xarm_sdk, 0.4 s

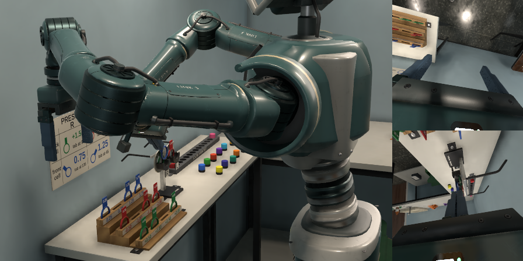R 445 -144 164, 0 -70 -71, 100 0 0, 1. L 411 296 294, 0 0 -100, 0 100 0, 110. Base. Camera -221 1181 614, 37 -89 -27, -92 -38 -2
right.set_servo_cartesian([445.2, -144.2, 164.3, -179.7, 44.7, 90.4])
right.set_gripper_position(6)
left.set_servo_cartesian([411.4, 296.4, 293.7, 180.0, -0.1, -180.0])
left.set_gripper_position(850)
base.move(0.0, 0.0, 0.0)

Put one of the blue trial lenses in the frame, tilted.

right.set_servo_cartesian([445.7, -143.6, 139.4, -179.8, 44.6, 90.4])
right.set_gripper_position(0)
left.set_servo_cartesian([411.3, 296.4, 293.7, 180.0, -0.1, -180.0])
